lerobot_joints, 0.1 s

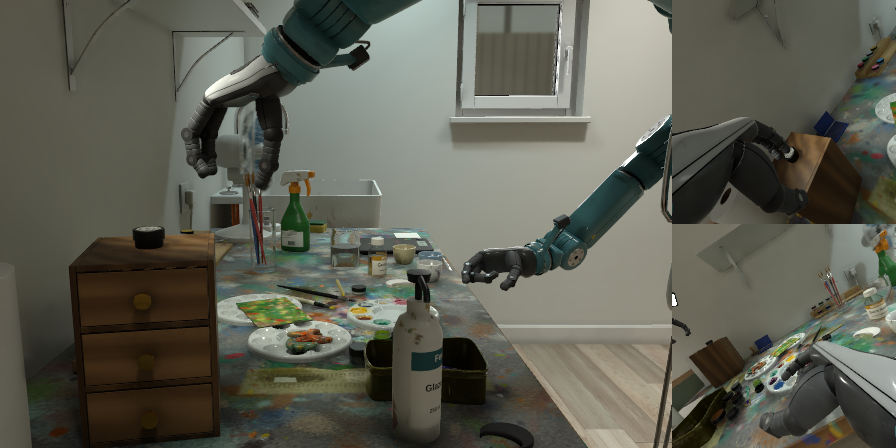R joints 63 27 -114 65 -136 -38 -81, 470 -10 829, -28 92 -27, 95 30 4, 35, tips 15 12 124, 16 81 125, 6 44 74. L joints 32 99 -31 110 58 -49 60, 475 529 1063, 18 3 -98, -88 -44 -18, 55, tips 15 -12 124, 24 -81 125, 7 -81 125. Torso joints 333. Camera -105 931 1122, 71 -69 -17, -70 -72 0
{"right_j1.pos": 63.4, "right_j2.pos": 27.0, "right_j3.pos": -114.2, "right_j4.pos": 64.9, "right_j5.pos": -135.5, "right_j6.pos": -37.8, "right_j7.pos": -81.1, "right_grip.pos": 37, "right_thumb_x.pos": 15.2, "right_thumb_y.pos": 12.3, "right_thumb_z.pos": 124.3, "right_index_x.pos": 15.5, "right_index_y.pos": 81.5, "right_index_z.pos": 125.3, "right_middle_x.pos": 6.1, "right_middle_y.pos": 43.7, "right_middle_z.pos": 74.3, "left_j1.pos": 31.6, "left_j2.pos": 98.6, "left_j3.pos": -31.0, "left_j4.pos": 110.5, "left_j5.pos": 57.9, "left_j6.pos": -48.9, "left_j7.pos": 59.7, "left_grip.pos": 57, "left_thumb_x.pos": 15.1, "left_thumb_y.pos": -11.7, "left_thumb_z.pos": 124.1, "left_index_x.pos": 23.9, "left_index_y.pos": -81.4, "left_index_z.pos": 125.5, "left_middle_x.pos": 6.8, "left_middle_y.pos": -81.5, "left_middle_z.pos": 125.0, "t1.pos": 332.6}

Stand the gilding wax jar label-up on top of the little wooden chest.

{"done": true}
